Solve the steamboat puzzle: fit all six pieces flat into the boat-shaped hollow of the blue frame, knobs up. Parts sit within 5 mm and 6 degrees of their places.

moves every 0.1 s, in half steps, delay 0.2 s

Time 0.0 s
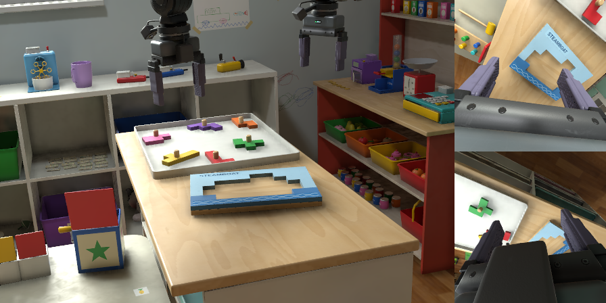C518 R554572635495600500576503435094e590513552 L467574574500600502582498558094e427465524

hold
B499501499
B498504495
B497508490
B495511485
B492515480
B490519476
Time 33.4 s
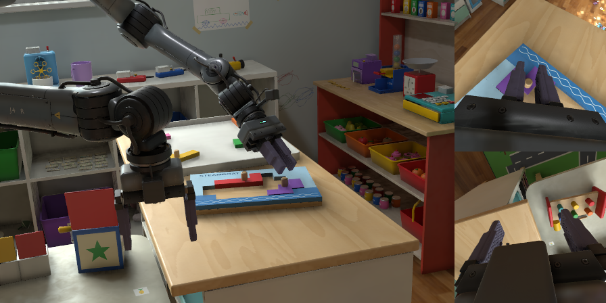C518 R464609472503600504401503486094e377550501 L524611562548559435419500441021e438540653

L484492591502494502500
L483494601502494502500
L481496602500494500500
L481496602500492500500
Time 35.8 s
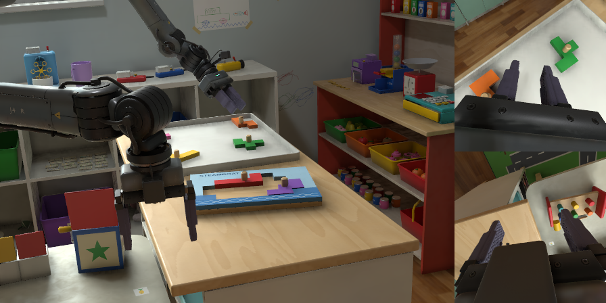C518 R464609472503600504401503486094e377550501 L500610693561566456441500419036e417501699

L487508565500494502500
L492508543
L496504526
L499502512
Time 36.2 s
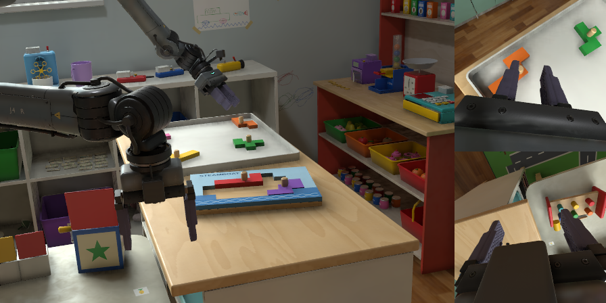C518 R464609472503600504401503486094e377550501 L496612711562567459445499416036e413509698

hold
hold
hold
L514516493500498500488
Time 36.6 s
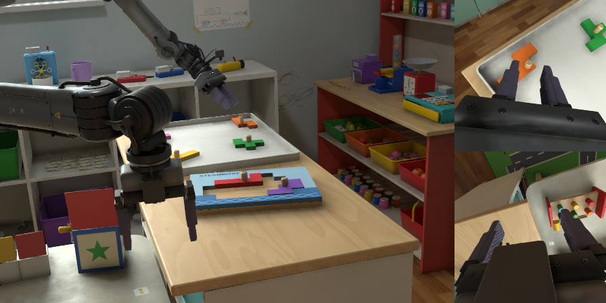C518 R464609472503600504401503486094e377550501 L496612715562567459445500416036e413512697

L526532485
L531536480
L528532484
L521526488502500500500
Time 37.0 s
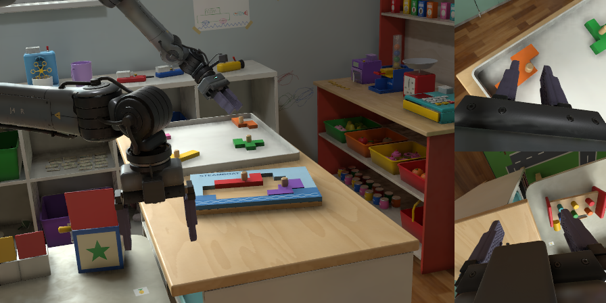C518 R464609472503600504401503486094e377550501 L499617713563567460446500416034e414516695

L514518491
L509510496
L505506497
hold
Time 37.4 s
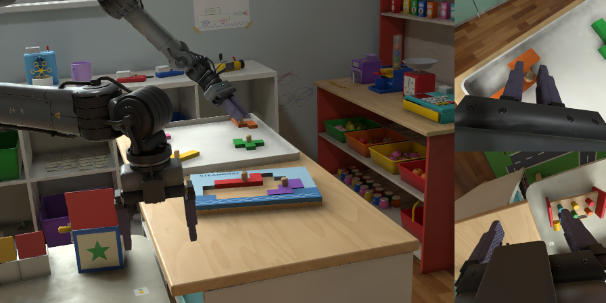C518 R464609472503600504401503486094e377550501 L504622710562567460446500416024e419524688

hold
L500500502500500500476
hold
hold
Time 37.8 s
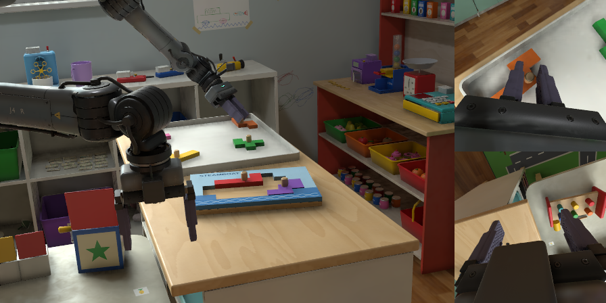C518 R464609472503600504401503486094e377550501 L504622710562567460446500416024e419525687

hold
hold
hold
L500498500
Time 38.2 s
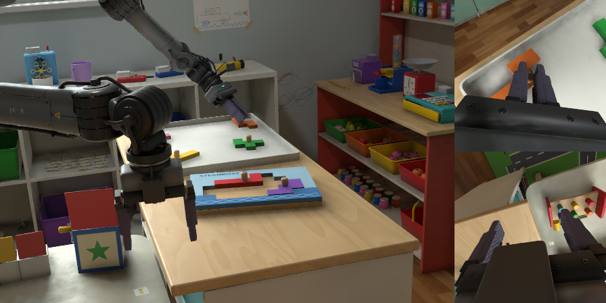C518 R464609472503600504401503486094e377550501 L504622710562567460446500416014e420525687

L500490500
L500478502
L500462502
L500452500
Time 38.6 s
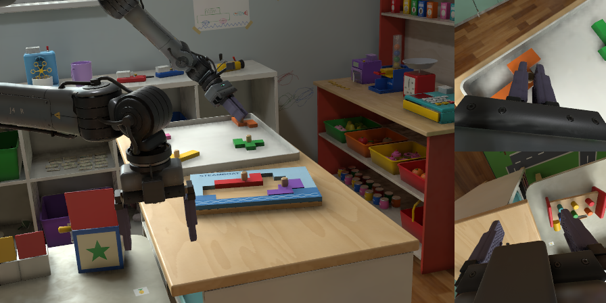C518 R464609472503600504401503486094e377550501 L504621710562567460446500416014e419524688

L500456500
L500466498
L500482498
hold
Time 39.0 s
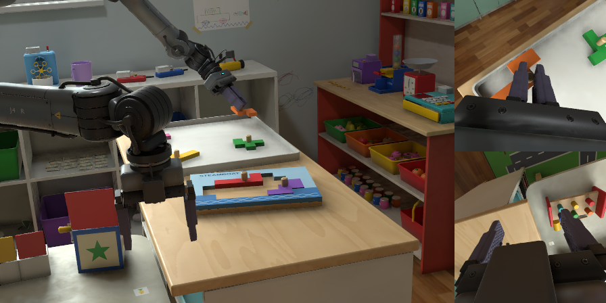C518 R464609473503600504401503486094e377550501 L504612710562567460446500416014e417512695

L500500500
hold
L500500498
L500498490500498500500
L501498478500494500500e492480510
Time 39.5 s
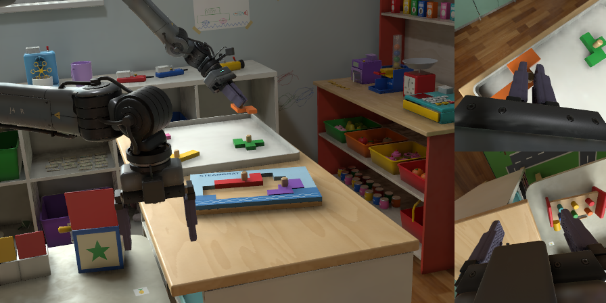C518 R464609472503600504401503486094e377550501 L504610710562567460446500416014e416510697

L504496456500488500500
L503496433500482500500
L505494413500478500500
L506494403500476500500
